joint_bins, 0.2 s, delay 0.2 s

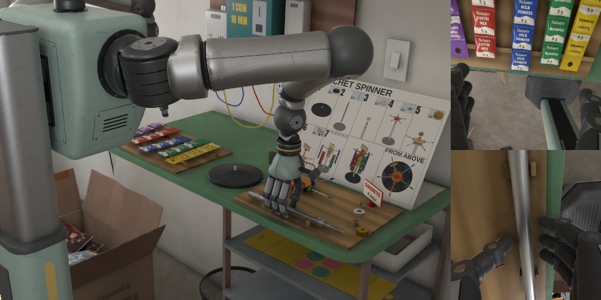R joints 102 47 -124 114 -63 -4 -26, 457 -259 31, 1 0 -100, -100 0 -1, 32, tips 0 -26 145, 23 24 147, 0 24 147, -23 24 147. L joints 122 53 -125 115 -74 13 -122, 477 304 164, 0 0 -100, 0 -100 0, 126, tips 0 76 145, 23 -74 147, 0 -74 147, -23 -74 147. Torso joints 742. Base. Camera -553 -1020 682, 67 65 -37, 70 -72 0

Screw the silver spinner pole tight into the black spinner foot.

128 128 128 128 128 128 128 42 128 129 128 128 126 128 128 126 128 128 126 128 128 128 128 128 128 128 128 255 128 128 128 128 128 128 128 128 128 128 128 128 128 128 128 128
